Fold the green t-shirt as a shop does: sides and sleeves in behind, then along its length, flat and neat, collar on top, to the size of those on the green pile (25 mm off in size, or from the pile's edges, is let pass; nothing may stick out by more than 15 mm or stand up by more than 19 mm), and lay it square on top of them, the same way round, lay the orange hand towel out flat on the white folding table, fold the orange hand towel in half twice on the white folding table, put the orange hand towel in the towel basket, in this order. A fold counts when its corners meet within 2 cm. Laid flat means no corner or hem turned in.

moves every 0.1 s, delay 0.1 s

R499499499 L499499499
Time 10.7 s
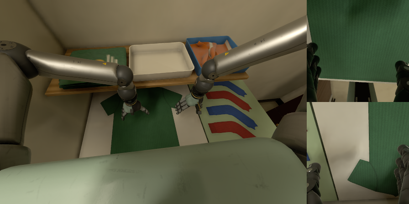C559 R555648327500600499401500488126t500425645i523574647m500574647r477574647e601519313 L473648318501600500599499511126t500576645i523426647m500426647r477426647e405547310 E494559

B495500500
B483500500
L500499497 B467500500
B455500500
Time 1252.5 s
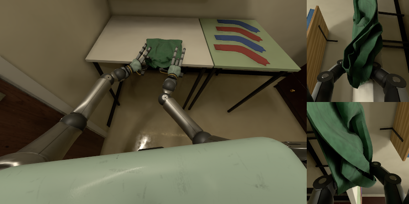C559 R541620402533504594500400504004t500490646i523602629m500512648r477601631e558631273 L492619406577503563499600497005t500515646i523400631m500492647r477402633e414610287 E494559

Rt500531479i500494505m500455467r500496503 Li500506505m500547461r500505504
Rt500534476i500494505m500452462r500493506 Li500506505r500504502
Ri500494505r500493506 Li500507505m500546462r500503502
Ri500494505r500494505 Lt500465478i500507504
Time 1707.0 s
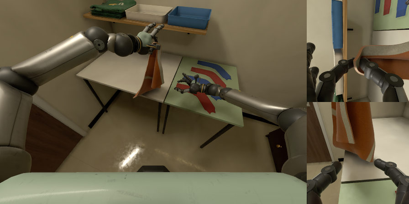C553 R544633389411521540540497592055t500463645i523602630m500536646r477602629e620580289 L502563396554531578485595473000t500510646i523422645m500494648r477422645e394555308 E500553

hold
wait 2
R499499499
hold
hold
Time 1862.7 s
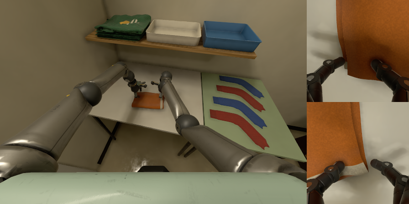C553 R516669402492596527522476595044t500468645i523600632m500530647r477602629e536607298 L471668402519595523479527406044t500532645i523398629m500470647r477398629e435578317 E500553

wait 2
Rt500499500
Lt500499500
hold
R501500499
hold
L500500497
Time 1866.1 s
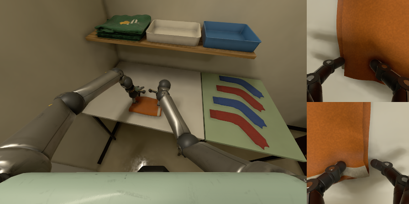C553 R512670384491596527521475595041t500471644i523600632m500530647r477602629e538621282 L468670389520595523479527406042t500530644i523398629m500470647r477398629e416585311 E500553

R499504488t500492502 L498504490
R499504488t500492502 L498504490t500508501
R499504489t500491502 L498504491t500509501
R499504489 L498503491
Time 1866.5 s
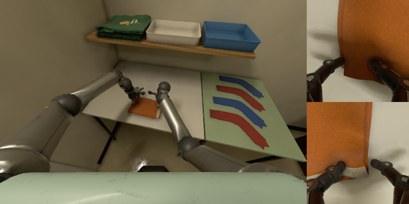C553 R511670379491596527521475595042t500470645i523600632m500530647r477602629e539624278 L468670386520595523479527406042t500530644i523398629m500470647r477398629e412587309 E500553

R499504489t500491501 L498503491
R500504491t500490501 L498504493t500509502
hold
hold
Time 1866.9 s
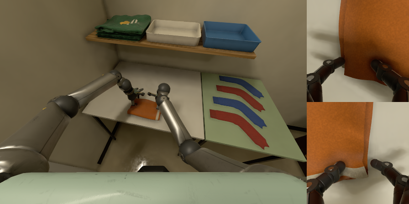C553 R510670376491596527521475595043t500469645i523600632m500530647r477602629e540625276 L467670384520595523479527406044t500532645i523398629m500470647r477398629e411587308 E500553

hold
hold
R501502498e499497500 L499502497e501499500
R501496498e499490500 L499495497e501493499
R501487498t500492502e499482500 L499487498e501485499
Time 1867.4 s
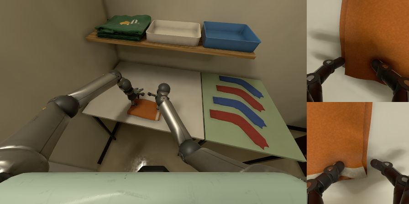C553 R510671376491596526522476595045t500467645i523599632m500530647r477602629e540626276 L467670384520595523479527406045t500533645i523398629m500470647r477398629e410588308 E500553

R501478498e499478501 L500478498e501479500
R501471499t500498501e500477503 L501471498t500502500e500476501
R501474499t500505499i500504496e500478503 L501473499t500496499e502477501
R501478500t500507499e499478502 L501478499t500493499e503479501
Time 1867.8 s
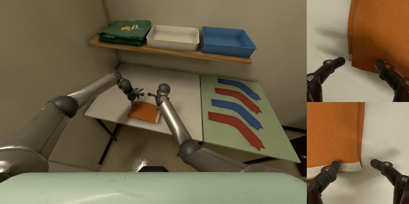C553 R510670375492596527521476595051t500461646i523599632m500530647r477602629e541627276 L467669383520595523479527406051t500539646i523398629m500470647r477398629e410588308 E500553

R501480500t500507499i500503497e499478502 L501480499e503480501
R501479500e498478502 L501479499e503480501
R501481499e498478501 L500481499e504480501
R500487498i500503498e497480500 L501487498e505483501
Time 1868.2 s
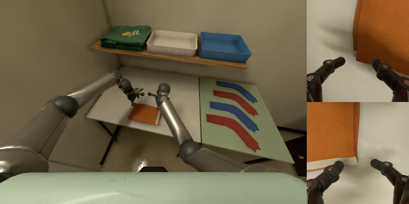C553 R510670375492596527521475595044t500467645i523599632m500530647r477602629e541626275 L467670383520595523479527406045t500533645i523398629m500470647r477398629e410587307 E500553

L501495498
Ri500504496
R501500500i500502498
hold
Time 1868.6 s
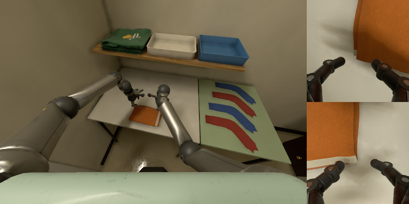C553 R510672375492596527521476595044t500468645i523602630m500530647r477602629e540626275 L467671383519595523479527406044t500532645i523398629m500470647r477398629e410588307 E500553

hold
hold
R504499500501501499500
R509498502504501497500
R514498505508501495500
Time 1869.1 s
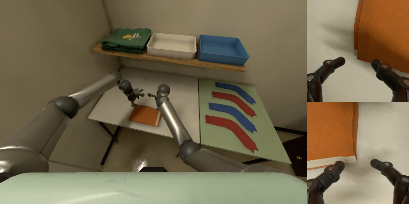C553 R511672376492596527522475594044t500468645i523603629m500530647r477602629e541626275 L467671383520595523479527406044t500532645i523398629m500470647r477398629e410588307 E500553

R518497507511501493500
R522496507514500492500
R523495505516499491500
R522495502518498490500
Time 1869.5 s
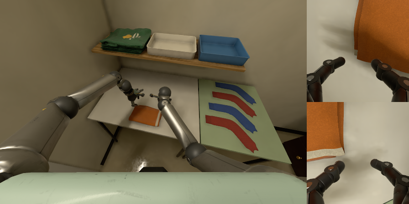C553 R518671379502591542519459589044t500468645i523603629m500530647r477602629e549628273 L467671383520595523479527406044t500532645i523398629m500470647r477398629e410588307 E500553

R518494497520496490500e540507486
R513496490520493491500e544506483
R508498482520491492500e546503481
R502501472519489493500e547500479
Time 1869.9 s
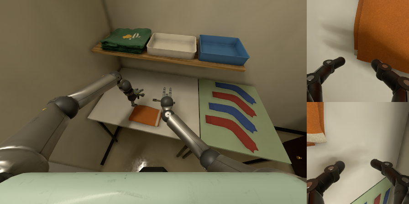C553 R526668378510572569504431572044t500468645i523603629m500530647r477602629e572632264 L467671383520595523479527406044t500532645i523398629m500470647r477398629e410588307 E500553

R498504462516487496500e547496478
R496507452514486498500e548492476
R495509446511486500500e546489477
R496511439508485501500e544486478
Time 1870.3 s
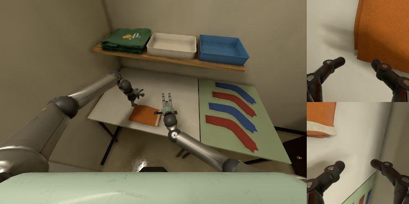C553 R524670360499554584488416553044t500468645i523603629m500530647r477602629e592629254 L467671383519595523479527406044t500532645i523398629m500470647r477398629e410588308 E500553

R498511437506486503500e541484479
R500509439503488504500e536482482
R502507442501490504500e532482484
R503505448500491504500e527483487
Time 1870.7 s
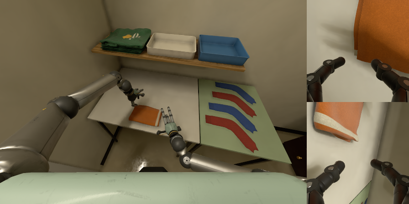C553 R523674334480548586482412545044t500468645i523603629m500530647r477602629e608621246 L467671384519595523479527406044t500532645i523398629m500470647r477398629e410588308 E500553

R504503455500493504500e522485489
R504501465499495503500e517487493
R503501476499497502500e511491496
R501500487
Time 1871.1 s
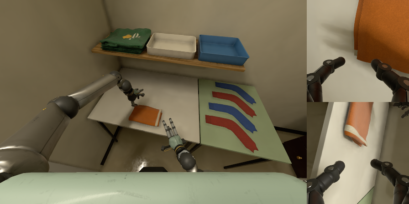C553 R525675317469547583483412544044t500468645i523603629m500530647r477602629e616616242 L467671384519595523479527406044t500532645i523398629m500470647r477398629e410588308 E500553

R500499495500499500500
hold
hold
hold
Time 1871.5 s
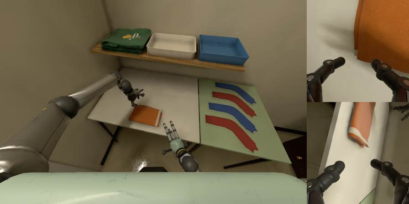C553 R525675314468547582483412544044t500468645i523603629m500530647r477602629e616615242 L467671384519595523479527406044t500532645i523398629m500470647r477398629e410588308 E500553

hold
hold
R499500500
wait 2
L501500498499497501500
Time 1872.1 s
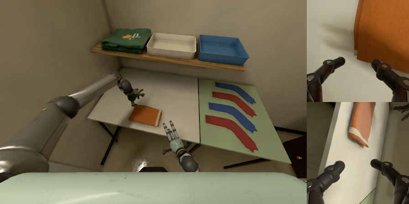C553 R525676315468547582483412544044t500468645i523603629m500530647r477602629e616615242 L467671384519595523479527406044t500532645i523398629m500470647r477398629e410588308 E500553

L502501496498494501500t500503500m500496500
L502500496498493501500t500507500m500493500
L502501496498493502500t500510500m500490500
L503501496498493502500t500512500m500488500
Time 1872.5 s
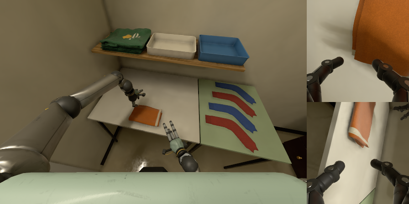C553 R525676315468547582483412544044t500468645i523603629m500530647r477602629e616615242 L467672383516596522487524404051t500535645i523398629m500466647r477398629e412588308 E500553

L503501495498493501500t500512500m500488500
L502502495498492502500t500513500m500488500
L503502495498491502500t500513500m500488500
L505502495498491502500t500513499m500488499
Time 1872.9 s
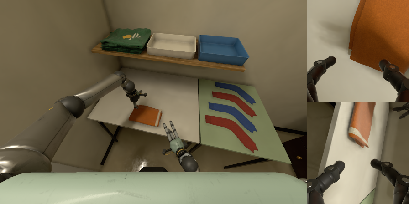C553 R525676315468547582483412544044t500468645i523603629m500530647r477602629e616615242 L469673381510597520499521402082t500550646i523398629m500451647r477398629e416589309 E500553

L505502494497491501500t500513499m500488499
L505502494497491502500t500511499m500490499
L505503494497491502500m500493500
L505503494498490502500
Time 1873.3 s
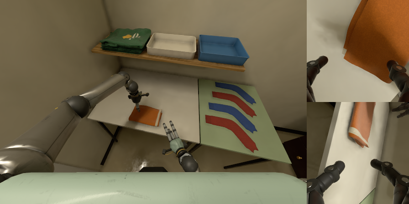C553 R525676315468547582483412544044t500468645i523603629m500530647r477602629e616615242 L471674379506598518510517402105t500562645i523398629m500439646r477398629e420590310 E500553

L505503493498490502500t500502500
L506503493497490502500
L507504493497489501500
L507503493498489500500
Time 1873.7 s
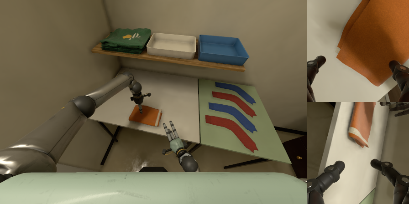C553 R525676315468547582483412544044t500468645i523603629m500530647r477602629e616615242 L474676376501599514527513405110t500565645i523398629m500437646r477398629e427591311 E500553

L507503493498490500500
L507503493497490500500
L508504492497490501500
L508504492498490501500
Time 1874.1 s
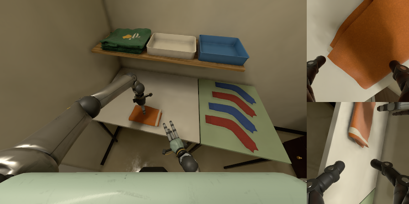C553 R525676315468547582483412544044t500468645i523603629m500530647r477602629e616615242 L476678374499600510540509409110t500565645i523398629m500437646r477398629e430592311 E500553

L508504493498491500500
L506504493498491500500
L506504493498491500500
L505505493498492500500
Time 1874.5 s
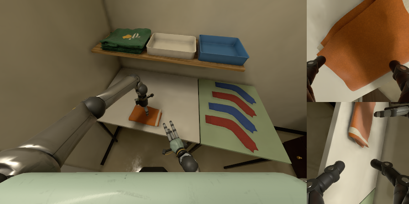C553 R525676315468547582483412544044t500468645i523603629m500530647r477602629e616615242 L480681371497600506554506416110t500565645i523398629m500437646r477398629e436593311 E500553

L506506494499492500500
L505508494499492500500
L505509494498493499500
L504511494498493499500
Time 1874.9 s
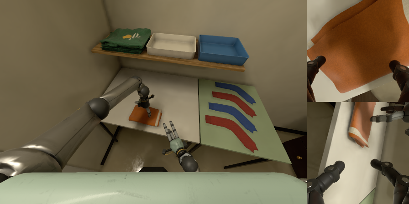C553 R525676315468547582483412544044t500468645i523603629m500530647r477602629e616615242 L483684369497600503563504423110t500565645i523398629m500437646r477398629e440594311 E500553

L503512495499493499500
L502508496499496499500
L501502498500499499500
hold
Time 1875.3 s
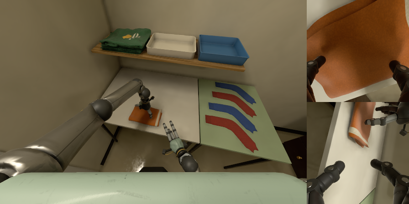C553 R525676315468547582483412544044t500468645i523603629m500530647r477602629e616615242 L484688367498600501568502427110t500565645i523398629m500437646r477398629e442595310 E500553

hold
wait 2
L498499499
L498499500
hold
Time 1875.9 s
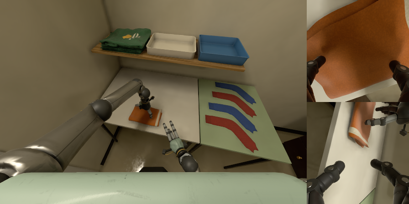C553 R525676315468547582483412544044t500468645i523603629m500530647r477602629e616615242 L484688367498600501568502427110t500565645i523398629m500437646r477398629e442595310 E500553

hold
hold
L499501499
L499504498499500499500
L499505498
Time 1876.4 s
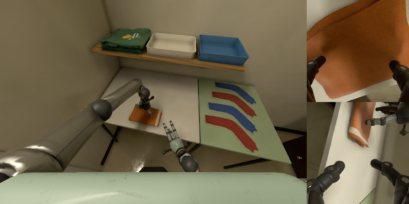C553 R525676315468547582483412544044t500468645i523603629m500530647r477602629e616615242 L484688368498600501568502427110t500565645i523398629m500437646r477398629e442595310 E500553

L500505498
L500505498500500499500
L500504498
L499502499
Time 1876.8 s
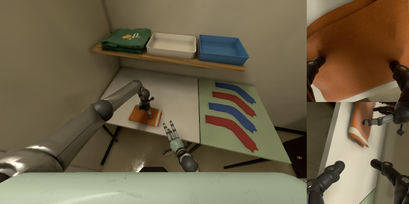C553 R525676315468547582483412544044t500468645i523603629m500530647r477602629e616615242 L484691367500600500568500427110t500565645i523398629m500437646r477398629e444596310 E500553

hold
hold
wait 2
L499500498
L499501498
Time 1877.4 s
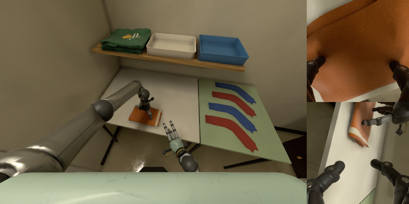C553 R525676315468547582483412544044t500468645i523603629m500530647r477602629e616615242 L484692368500600500568500427110t500565645i523398629m500437646r477398629e444596310 E500553

L499502499
L500502499
L500501499
L499501498m500501500
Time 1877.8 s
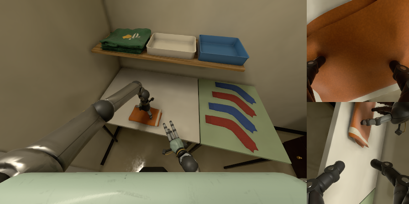C553 R525676315468547582483412544044t500468645i523603629m500530647r477602629e616615242 L484693368500600500568500427111t500565645i523398629m500437646r477398629e444596310 E500553

L499501498
hold
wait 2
L499501499m500501501
hold
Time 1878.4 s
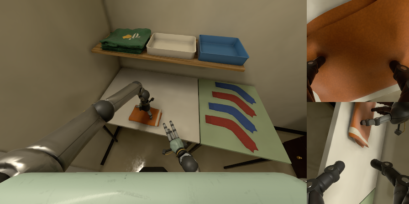C553 R525676315468547582483412544044t500468645i523603629m500530647r477602629e616615242 L484693368500600500568500427111t500565645i523398629m500437646r477398629e444596310 E500553

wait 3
Lm500502500
hold
Lt500499500
Lt500499501
hold
L499501498
L499501498499503500500
L499501498499506500500t500498500
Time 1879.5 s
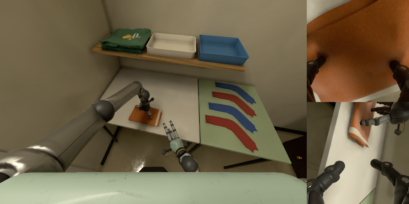C553 R525676315468547582483412544044t500468645i523603629m500530647r477602629e616615242 L484693368500600500568500427110t500565645i523398629m500437646r477398629e445596310 E500553

L499500498500508500500
L499500498500509500500
L498501498500510500500t500499500m500501501
L499501498500510500500
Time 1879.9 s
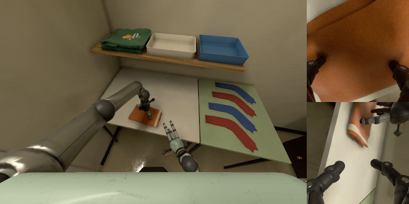C553 R525676315468547582483412544044t500468645i523603629m500530647r477602629e616615242 L484693368500600500559500419109t500564645i523398629m500437646r477398629e446595310 E500553

L498501499500511500500
L498500499500512500500
L498500498500512500500t500501500
L499501498500513499500
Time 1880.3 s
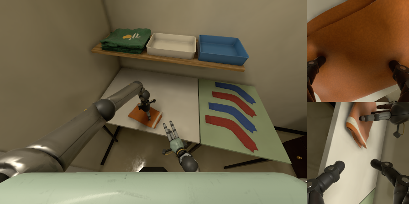C553 R525676315468547582483412544044t500468645i523603629m500530647r477602629e616615242 L484693368500600500547500412109t500564645i523398629m500437647r477398629e446595310 E500553

L499501499500514499500
L498500499499515500500
L498500498499516500500m500502500
L499501498500517500500
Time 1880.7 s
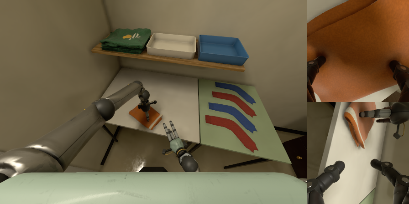C553 R525676315468547582483412544044t500468645i523603629m500530647r477602629e616615242 L484693368500600500529500404110t500565645i523398629m500437647r477398629e446594311 E500553

L498501498500518500500
L499500498500519500500
L499500498500520500500
L498501499499521499500
